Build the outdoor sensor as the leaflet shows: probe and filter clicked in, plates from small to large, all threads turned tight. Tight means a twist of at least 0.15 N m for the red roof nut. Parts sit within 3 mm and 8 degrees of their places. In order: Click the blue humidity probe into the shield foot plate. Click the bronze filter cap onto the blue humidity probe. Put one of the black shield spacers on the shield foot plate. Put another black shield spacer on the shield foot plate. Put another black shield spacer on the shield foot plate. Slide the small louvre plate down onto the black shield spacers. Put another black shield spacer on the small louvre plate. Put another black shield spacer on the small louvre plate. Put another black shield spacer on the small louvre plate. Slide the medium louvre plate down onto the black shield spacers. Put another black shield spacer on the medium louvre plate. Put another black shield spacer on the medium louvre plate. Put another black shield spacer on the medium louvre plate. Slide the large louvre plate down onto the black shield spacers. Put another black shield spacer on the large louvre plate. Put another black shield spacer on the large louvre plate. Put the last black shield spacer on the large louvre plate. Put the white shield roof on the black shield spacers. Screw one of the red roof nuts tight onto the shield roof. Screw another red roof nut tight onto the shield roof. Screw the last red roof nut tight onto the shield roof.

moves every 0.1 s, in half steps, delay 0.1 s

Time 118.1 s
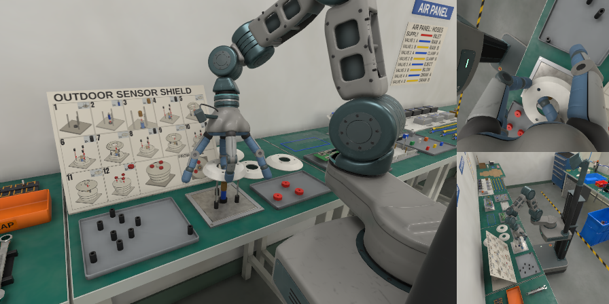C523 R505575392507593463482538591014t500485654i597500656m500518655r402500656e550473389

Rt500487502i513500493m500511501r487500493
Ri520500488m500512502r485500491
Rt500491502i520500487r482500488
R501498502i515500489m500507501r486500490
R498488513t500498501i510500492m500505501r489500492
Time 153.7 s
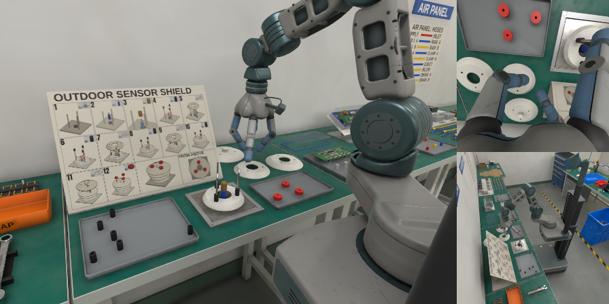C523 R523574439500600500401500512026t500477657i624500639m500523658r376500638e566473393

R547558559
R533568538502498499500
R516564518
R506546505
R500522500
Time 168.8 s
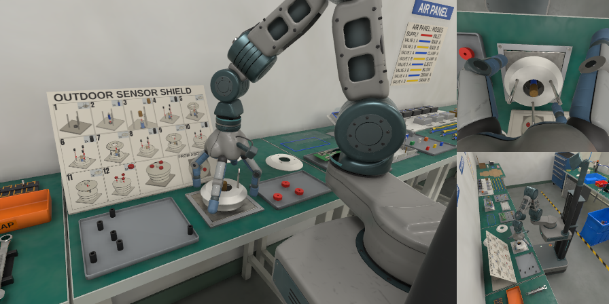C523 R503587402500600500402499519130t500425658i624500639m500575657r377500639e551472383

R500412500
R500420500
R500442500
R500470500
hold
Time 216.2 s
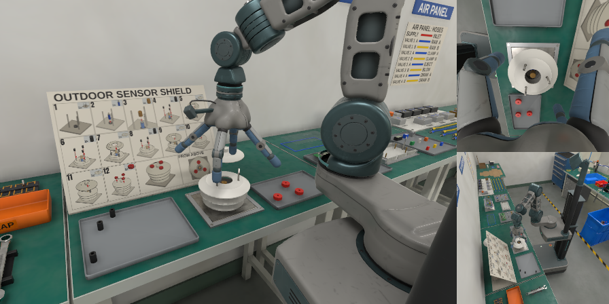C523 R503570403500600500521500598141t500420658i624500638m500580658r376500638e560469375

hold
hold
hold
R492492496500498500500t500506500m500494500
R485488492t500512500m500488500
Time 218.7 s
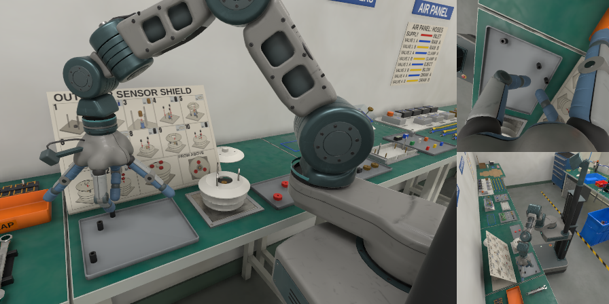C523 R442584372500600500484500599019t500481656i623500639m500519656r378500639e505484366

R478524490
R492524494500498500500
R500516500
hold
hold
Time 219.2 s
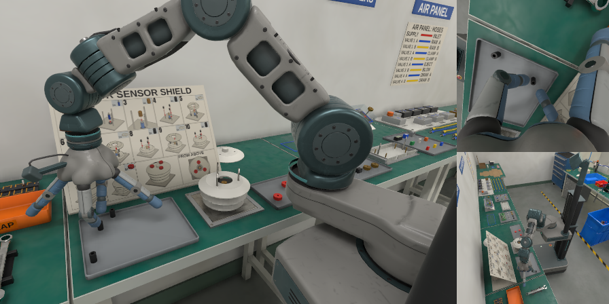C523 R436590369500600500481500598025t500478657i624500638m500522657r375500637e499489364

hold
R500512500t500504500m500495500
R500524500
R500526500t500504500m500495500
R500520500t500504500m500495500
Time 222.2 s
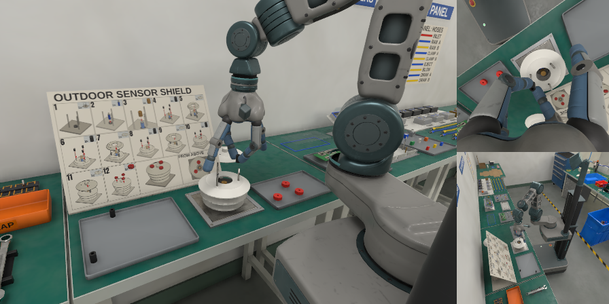C523 R511566402499600501428499569006t500487656i597500656m500512657r402500656e570469374

Rr501500500
hold
hold
hold
R497502499
R497506499
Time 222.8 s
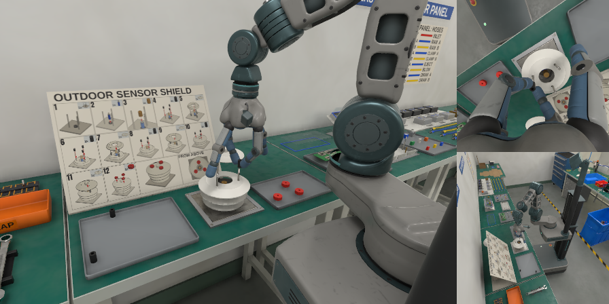C523 R512569403500600500427500569006t500487656i597500656m500512657r403500656e569469375

R498508501
R501508502
R500506500
R500506500
hold
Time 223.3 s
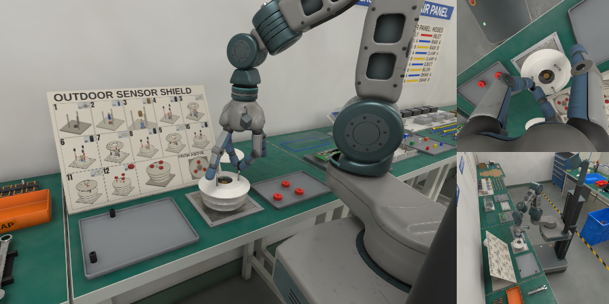C523 R512571403500600500427500569006t500487656i597500656m500512657r403500656e567469376

R500502500
hold
hold
R500518500
R500534500
R500534500
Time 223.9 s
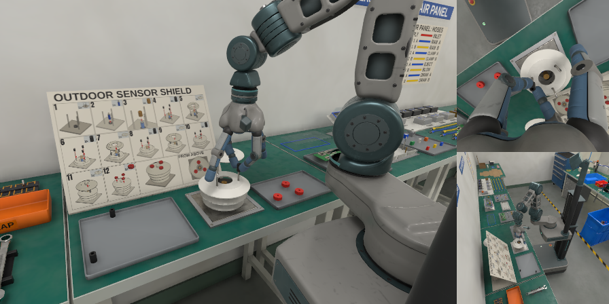C523 R512573403500600500427500569006t500487656i597500656m500512657r403500656e566469376

R500524500
R502512499
R500504500
hold
hold
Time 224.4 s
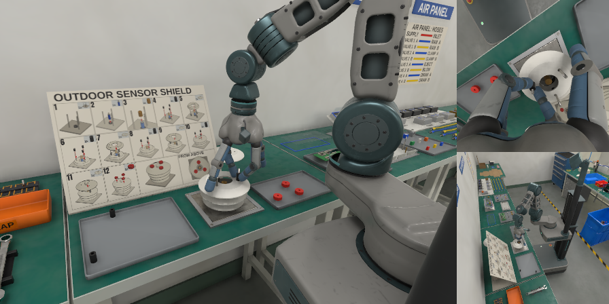C523 R512579403500600500427500569006t500487656i597500656m500512657r403500656e563469378

Rt500504498m500493496
Rt500499500m500499500
Rt500498500m500502500
Rt500496500m500504500
Rt500492500i508500496m500509500r492500496
Rt500492501i515500491m500509500r483500490
Rt500496501i520500487r482500489
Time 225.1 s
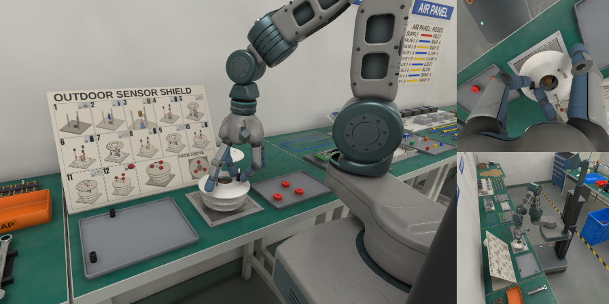C523 R512579403500600500427500569018t500480657i601500655m500518657r399500654e563469378

Ri517500488m500503500r483500488
Ri512500491r488500491
Ri508500494
R500486500i505500496r495500496
R500464500
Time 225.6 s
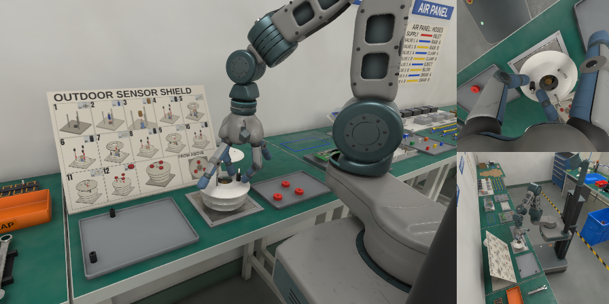C523 R512579403500600500427500569025t500478658i622500640m500522657r378500640e563469378

R494446495
R486442488t500499500i501500499
R466460473500502500500
R444488455499504498500
R427506441499504498500
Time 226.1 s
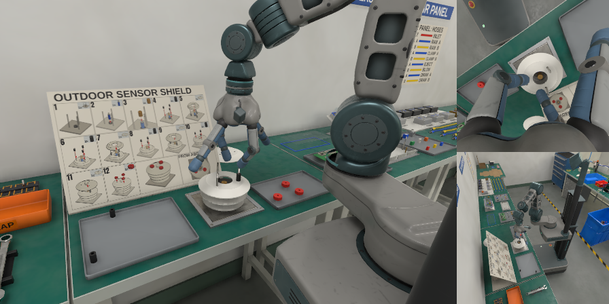C523 R507567399499600500428499570026t500477658i624500638m500522657r376500638e567469374

R421512434500504500500
R420514433
R418514431500504500500
R418514431500504500500
R420512433501504502500
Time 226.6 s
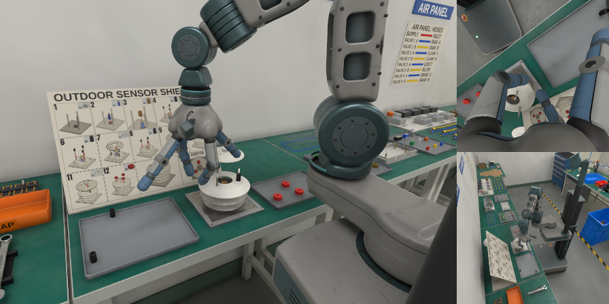C523 R485570381501600500431500572026t500477658i624500638m500522657r376500638e549469372

R420512433499504503500
R420514431498504501500
R418514431500504500500
R419514433501504502500
R421514434e430526471
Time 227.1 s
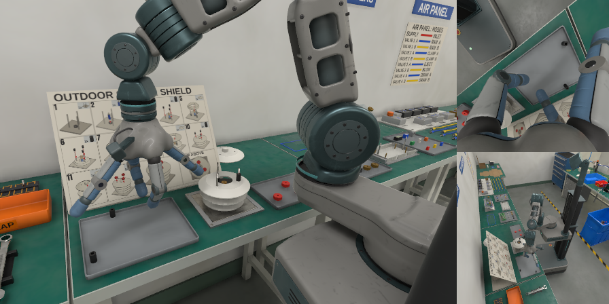C523 R463574363501600500434500575026t500477658i624500638m500522657r376500638e528473365

R421516434499504503500
R429530440
R443554451501502502500
R463564470501502502500
R483558486
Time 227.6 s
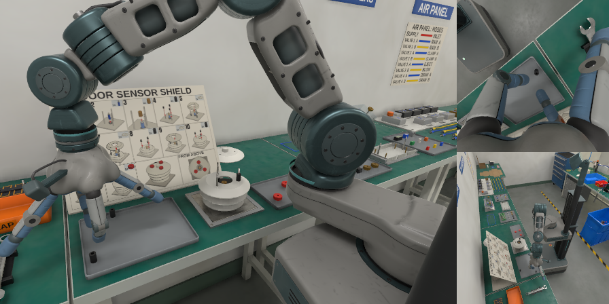C523 R445583347501600500436500577026t500477658i624500638m500522657r376500638e508481356

R496542499
R501520502
hold
hold
hold
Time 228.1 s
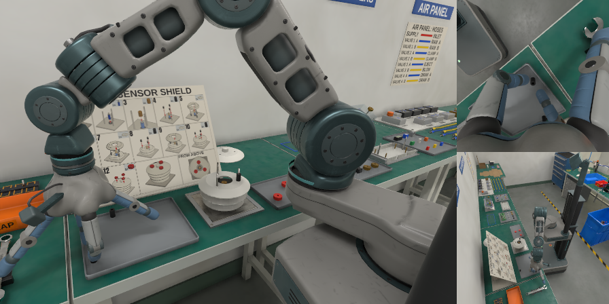C523 R444590347500600500436500577026t500477658i624500638m500522657r376500638e503485354

R500512500t500505500m500495500
R500522500
R500524500t500505500
R500520500t500505500m500495500
R501512502t500505500m500495500
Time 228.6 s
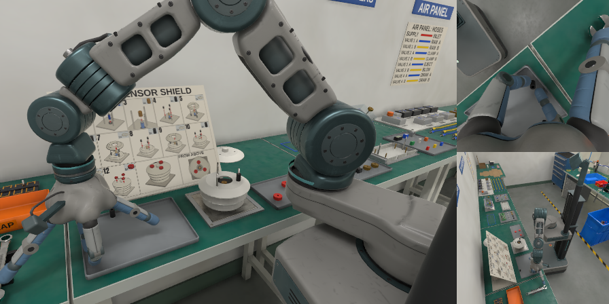C523 R443595347500600500436500577016t500482658i624500638m500518657r376500638e501486354

R500504500t500505500m500495500
R500500500t500506500m500495500
R500496500t500501499m500499499
R501476502t500504497i499500501m500493496r502500501
R506456505t500507495i496500504m500487492r506500505
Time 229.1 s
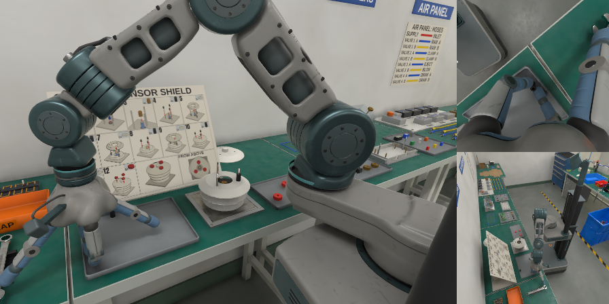C523 R444595347500600500436500577008t500487658i624500638m500515658r376500638e501487354

R525452519500496500500t500510495i493500506m500484491r507500506
R545458538500490500500i493500506r507500505
R564464558499486498500i493500506m500486492r507500505
R575466565499484498500i493500505r507500505
R578466568499484498500i493500505r507500505
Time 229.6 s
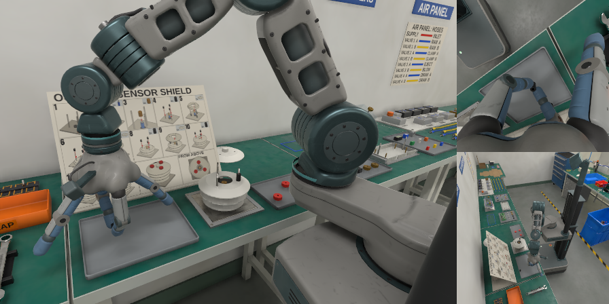C523 R454584356500600500431500572006t500488657i616500645m500513657r386500646e512479359

R578466570500484500500i494500505r507500505
R578466570500484500500i493500505r507500504
R580466569499484498500r507500504
R580466567501482497500i499500501r508500504
R578466568501482497500i502500498r507500504
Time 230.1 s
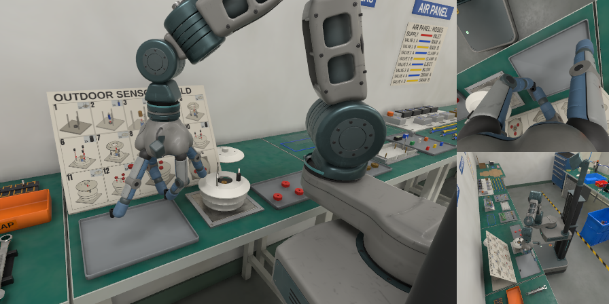C523 R475574374499600500420499560006t500488657i606500652m500513657r396500652e535472369

R578466570499484498500
R578468568499486498500
R569472560501486497500
R557482549501488497500
R535504531
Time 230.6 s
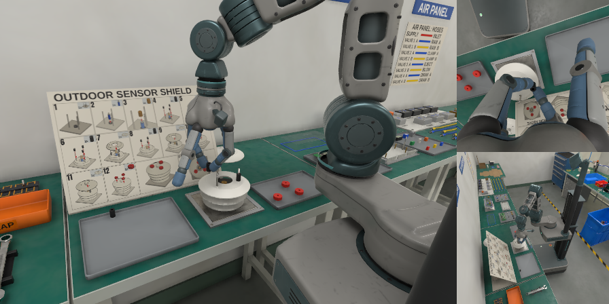C523 R495566391500600500412500548006t500488657i609500650m500513657r402500655e557469374

R515524516500498500500
R504522505
hold
hold
hold
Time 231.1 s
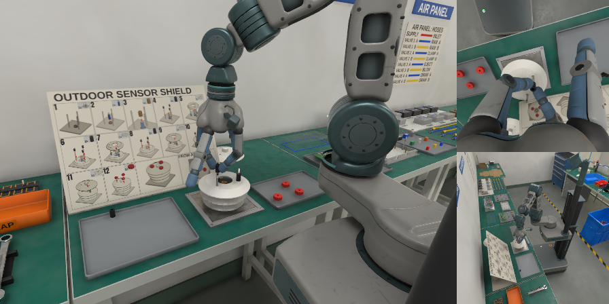C523 R499569395500600500411500546006t500488657i609500650m500513657r402500656e559469375

hold
R500502500
R499506498
R499508498
R500508500
R501508502
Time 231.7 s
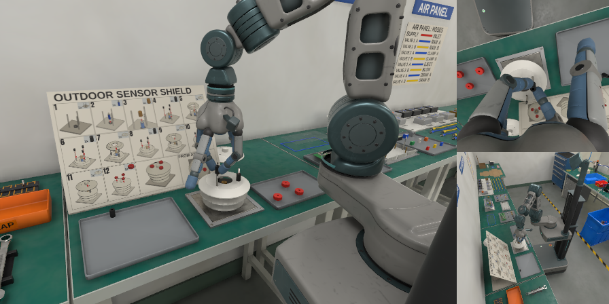C523 R499570394500600500411500546006t500488657i609500650m500513657r402500656e558469375

R501508502
R500504500
hold
hold
R500518500
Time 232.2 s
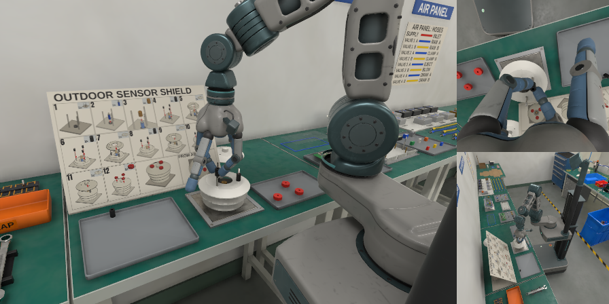C523 R499572395500600500411500546006t500488657i609500650m500513657r402500656e558469376

R500534500
R500534500
R500524500
R500512500
hold
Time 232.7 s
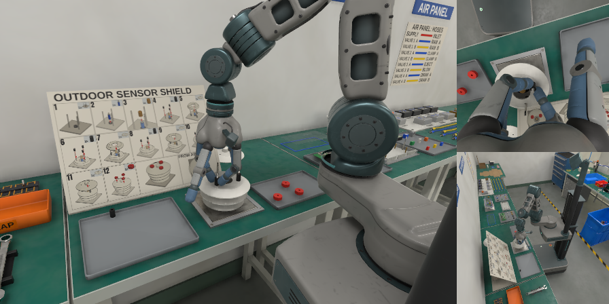C523 R499579395500600500411500546006t500488657i609500650m500513657r402500656e554470377

hold
hold
Rt500504498m500493497
Rt500499500m500499500
Rt500498500m500502500
Rt500496500m500504500
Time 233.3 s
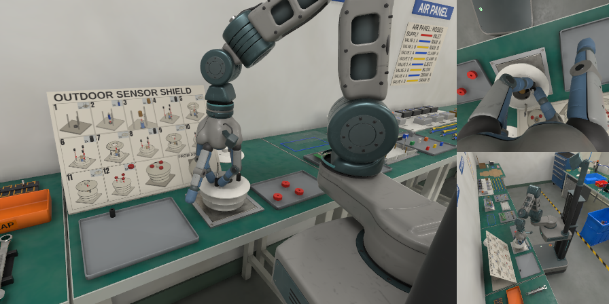C523 R499579395500600500411500546008t500487657i609500650m500514657r402500656e554470377

Rt500491500i504500497m500509500r493500496
Ri507500495r485500491
Ri510500492m500505500r485500491
Ri510500492r486500490
Ri508500493r488500491
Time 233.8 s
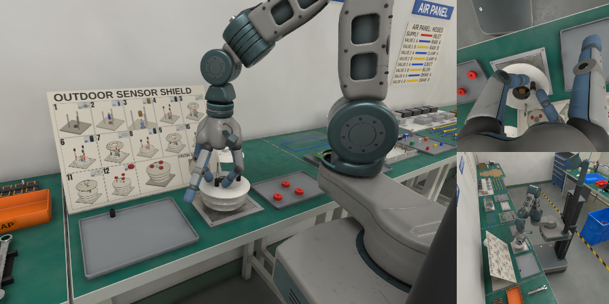C523 R499579395500600500411500546025t500478657i616500645m500522657r389500648e554470377

Ri506500495r491500493
R500488500
R500466500i502500498r496500496
R496452499
R486452496500502500500r498500498
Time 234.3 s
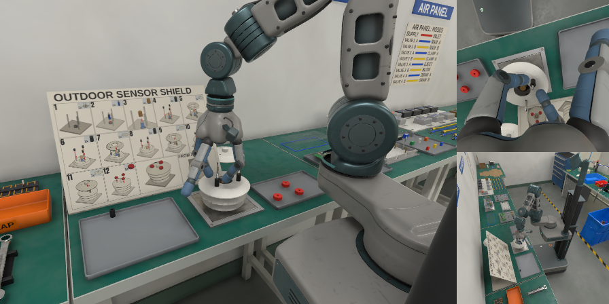C523 R499574394500600500411500546026t500477657i623500639m500522657r378500639e556469376

R464470492499508498500r499500500
R437494486499516498500
R414510480500522500500
R403516478500524500500
R401516476500524500500
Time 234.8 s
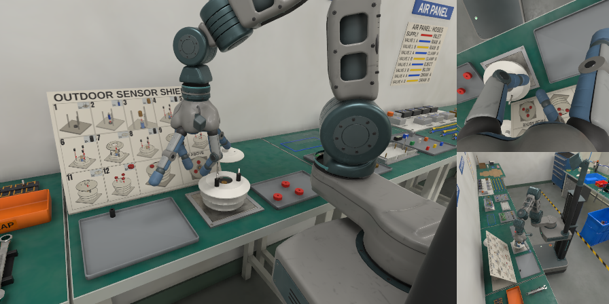C523 R484570391500600500418500557026t500477657i624500639m500522657r376500638e547470375

R398516475501524502500
R401514476501524502500r500500499
R401514476501524502500
R401518476501524502500
R401520476501524502500
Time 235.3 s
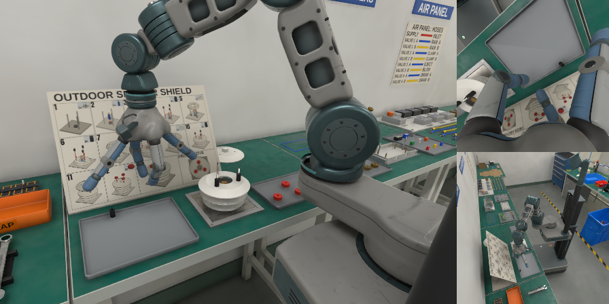C523 R457574385501600500433501574026t500477657i624500639m500522657r376500638e522477373

R414532480501522502500
R433554485501516502500
R455564491501510502500
R480558496e472532504
R496540499501502502500
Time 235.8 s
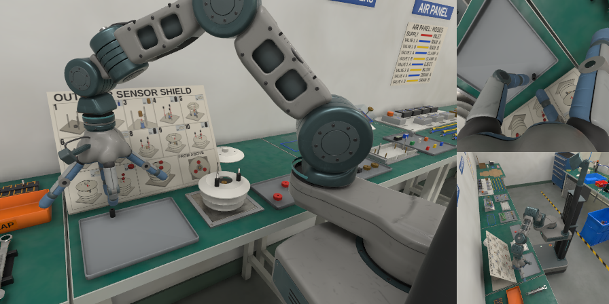C523 R438587381501600500445501584026t500477657i624500639m500522657r376500638e502488370

R501518502
hold
hold
hold
hold
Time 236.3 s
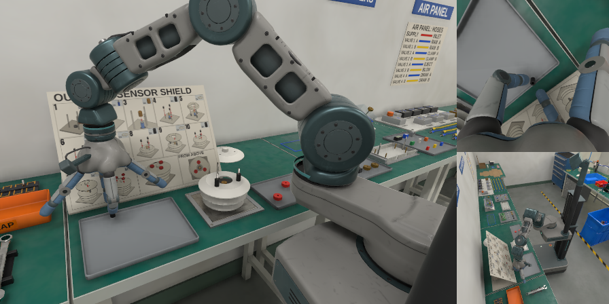C523 R438590381500600500446500584026t500477657i624500639m500522657r376500638e501491371

R500504500t500501500
R500508500t500503499m500495498r501500500
R500520500t500503500m500498500r500500499
R500526500t500503499m500495498r501500501
R500518500t500499501m500502501r499500499
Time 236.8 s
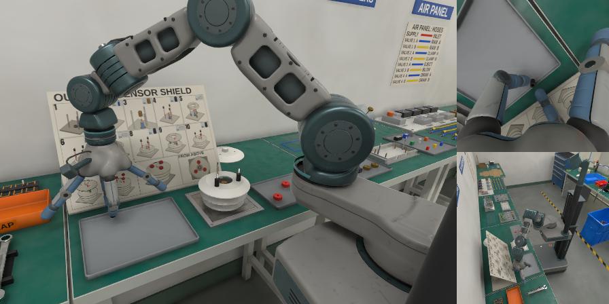C523 R438593381500600500446500584020t500480657i624500639m500520656r377500638e500491371

Rt500503499i499500500m500496499r501500501
R502500499t500499500i500500499m500502501r499500500
Rt500503498i499500501m500496498r501500501
Rt500503501i501500499m500498501r499500499
Rt500503501
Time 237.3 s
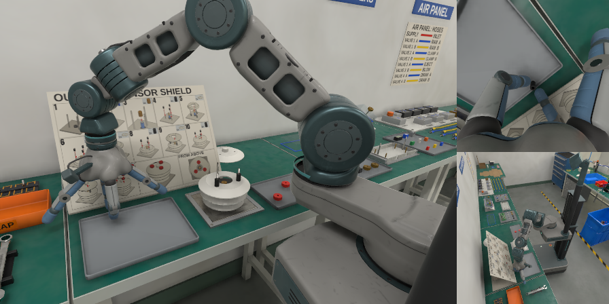C523 R438595381500600500446500584017t500482656i623500639m500518656r376500639e499492371

hold
Rt500504500m500497501
Rt500505500m500496500
Rt500505500m500496500
Rt500501499m500498499
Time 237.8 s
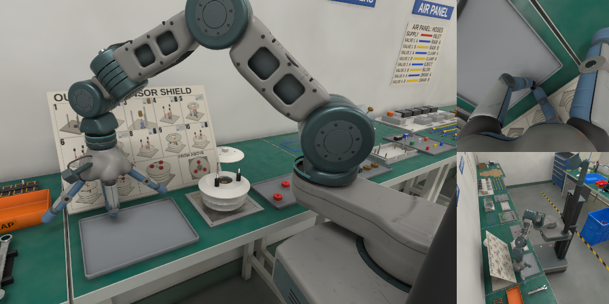C523 R438595381500600500446500584009t500487658i624500638m500515658r376500638e499492371

Rt500503497i499500501m500493496r501500501
Rt500507495i495500504m500487492r505500504
Rt500509495i493500506m500485492r507500506
Ri493500506r507500506
Ri493500505m500487493r507500505
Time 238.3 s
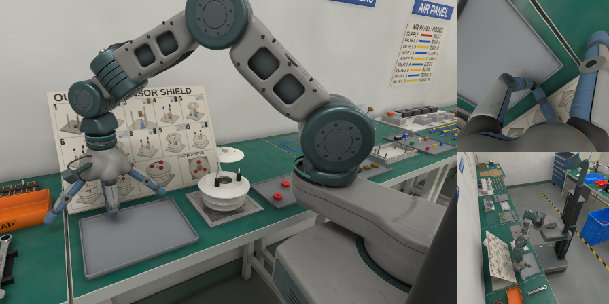C523 R438595381500600500446500584006t500488656i619500642m500513656r381500642e499492371

Ri493500505r507500505
Ri493500505r507500505
Ri493500505r507500505
Ri493500505r507500505
R505494494i493500504r507500504
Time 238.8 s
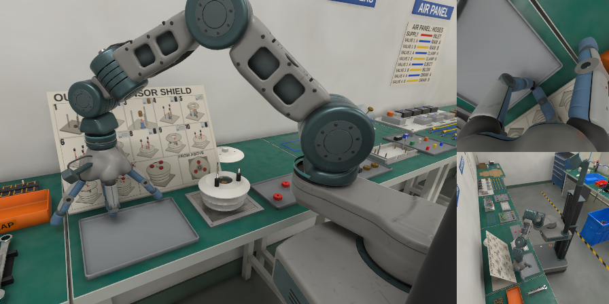C523 R438595381500600500446500584006t500488656i609500650m500513656r391500650e499492371

R508490487
R512490479
R512494479i495500502r504500502
R508498487i495500503r505500502
hold
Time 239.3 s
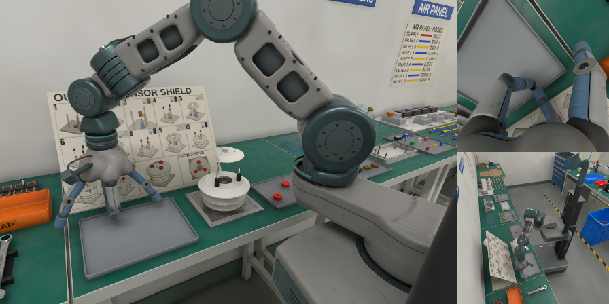C523 R441593377500600500446500584006t500488656i602500654m500513656r398500654e501490370

R502500499i496500502r504500502
Ri498500500
R503498503500498500500
R518490511500492500500
R541478523500486500500
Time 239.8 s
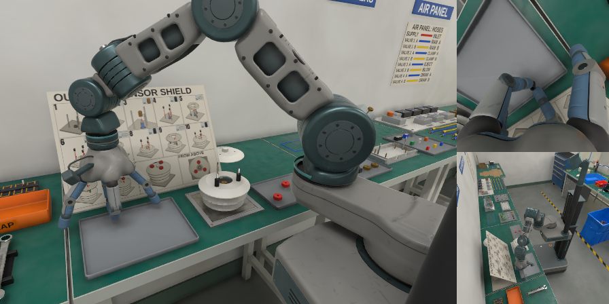C523 R441593377500600500445500583006t500488656i597500655m500513656r403500656e502489369

R562466537500478500500
R577460547500470500500
R584458549500468500500
R587456551499468498500
R584456549499468498500
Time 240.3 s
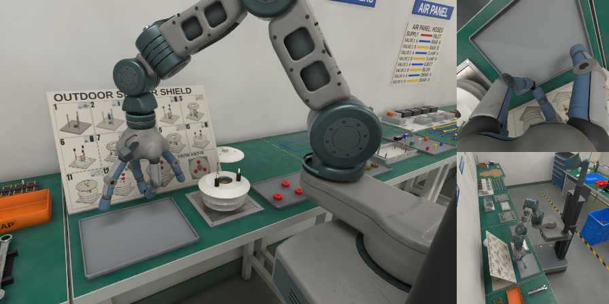C523 R460583388499600500426499568006t500488656i597500655m500513656r403500656e518480375

R584456549499468498500
R585456551499468498500
R585456551499468498500
R584456549499468498500
R582458548501468497500
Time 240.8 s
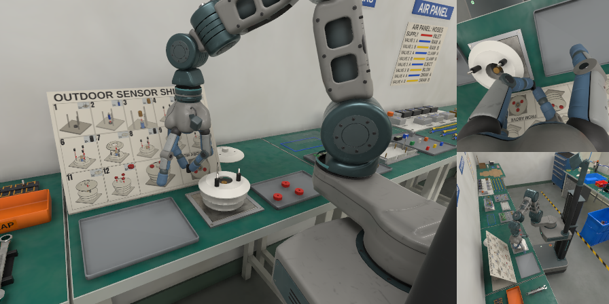C523 R483571401499600500409500542006t500488656i597500655m500513656r403500656e541473379

R572464545502472499500
R559478536499478498500
R536502520499486498500
R516522510
R503520501
